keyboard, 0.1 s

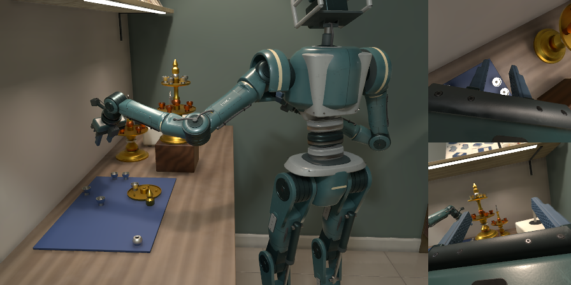R 232 271 1528, -91 -38 17, 18 -1 98, 110. L -414 412 1278, -41 79 46, 71 -5 71, 37. Base. Camera 577, 0 31 95, 100 0 0

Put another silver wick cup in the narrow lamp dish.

L> a6 f13 s19 k1 q4 l1
